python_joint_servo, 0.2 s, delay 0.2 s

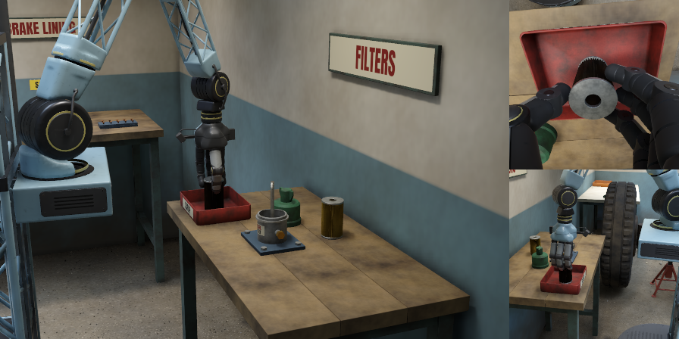R joints -24 23 8 131 -7 25 -50, 473 247 97, 1 1 -100, 3 100 1, 56, tips 0 -42 176, 30 22 178, 0 38 178, -30 22 178. Torso joints 488. Camera 138 -1504 616, 24 93 -26, 97 -25 0
arm.servo_j([-0.415, 0.409, 0.141, 2.283, -0.130, 0.440, -0.880])
arm.gripper.move(0.056)
arm.move_thumb(0.000, -0.042, 0.176)
arm.move_index(0.030, 0.022, 0.178)
arm.move_middle(0.000, 0.038, 0.178)
arm.move_ring(-0.030, 0.022, 0.178)
torso.move(0.488)

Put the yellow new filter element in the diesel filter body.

arm.servo_j([-0.329, 0.349, 0.163, 2.238, -0.103, 0.557, -0.971])
arm.gripper.move(0.084)
arm.move_thumb(0.000, -0.057, 0.176)
arm.move_index(0.030, 0.048, 0.178)
arm.move_middle(0.000, 0.053, 0.178)
arm.move_ring(-0.030, 0.047, 0.178)
